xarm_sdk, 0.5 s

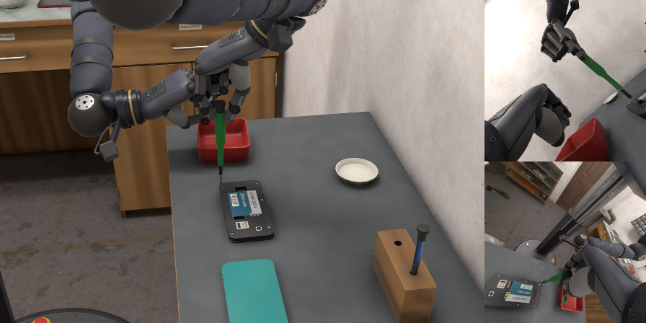R 419 -48 1025, -2 5 -100, -100 6 3, 1, tips 15 37 124, 16 61 124, 7 45 63, -10 43 56, -22 42 51. L 410 65 961, 83 26 -49, -51 2 -86, 0, tips 21 -44 81, 17 -48 124, 6 -44 74, -10 -40 66, -23 -38 60. Base. Camera 509 -868 1489, -6 83 -56, 100 7 -1
right.set_servo_cartesian([419.5, -48.3, 1024.8, 178.4, 2.9, -93.8])
right.set_gripper_position(11)
right.move_thumb(15.4, 36.8, 124.1)
right.move_index(15.5, 61.3, 124.4)
right.move_middle(6.7, 44.7, 63.1)
right.move_ring(-9.8, 43.1, 56.1)
right.move_little(-21.8, 41.5, 50.9)
left.set_servo_cartesian([409.6, 64.9, 960.9, -119.8, 8.5, -77.7])
left.set_gripper_position(0)
left.move_thumb(21.1, -44.0, 80.6)
left.move_index(17.2, -47.9, 124.4)
left.move_middle(6.1, -43.7, 74.1)
left.move_ring(-10.2, -40.4, 66.4)
left.move_little(-22.6, -38.3, 60.1)
base.move(0.0, 0.0, 0.0)

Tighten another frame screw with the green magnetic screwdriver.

right.set_servo_cartesian([419.5, -48.5, 1023.7, 178.7, 2.3, -71.7])
right.set_gripper_position(0)
right.move_thumb(17.2, 55.0, 117.3)
right.move_index(18.5, 43.9, 118.6)
right.move_middle(6.7, 44.8, 63.1)
right.move_ring(-10.0, 42.4, 55.7)
right.move_little(-21.2, 40.8, 51.5)
left.set_servo_cartesian([409.2, 64.6, 961.0, -119.8, 8.5, -77.7])
left.move_thumb(21.1, -43.9, 80.6)
left.move_index(16.8, -47.8, 125.0)
left.move_middle(5.9, -43.9, 74.8)
left.move_ring(-9.9, -40.3, 66.1)
left.move_little(-22.6, -38.4, 60.0)
base.move(0.2, -0.1, 0.0)
